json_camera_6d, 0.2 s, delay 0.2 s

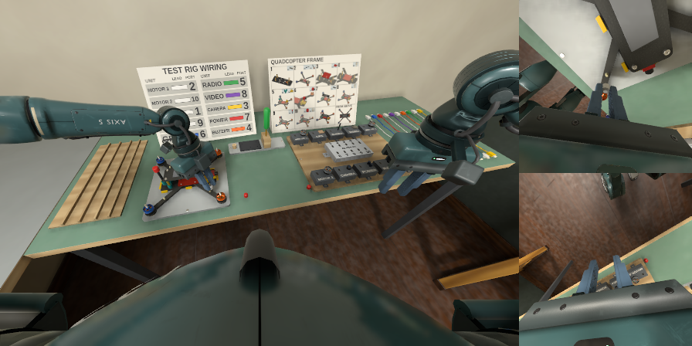R 284 31 365, 0 67 74, -99 -12 11, 28. L -155 34 533, 23 75 62, 55 -62 56, 13. Base. Head 0 48. Camera 479, 0 -67 -74
{"right": {"position": [0.284, 0.031, 0.365], "rotation": [-0.163, 0.733, -0.661, -0.987, -0.121, 0.109], "gripper": 0.028}, "left": {"position": [-0.155, 0.034, 0.533], "rotation": [-0.805, -0.213, 0.553, 0.548, -0.625, 0.556], "gripper": 0.013}, "base": [0.000, 0.000, 0.000], "head": [0.001, 0.837]}

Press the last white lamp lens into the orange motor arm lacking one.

{"right": {"position": [0.284, 0.031, 0.366], "rotation": [-0.163, 0.733, -0.661, -0.987, -0.121, 0.109], "gripper": 0.028}, "left": {"position": [-0.160, 0.038, 0.541], "rotation": [-0.805, -0.213, 0.553, 0.548, -0.625, 0.557], "gripper": 0.000}, "base": [0.000, 0.000, 0.000], "head": [0.001, 0.836]}
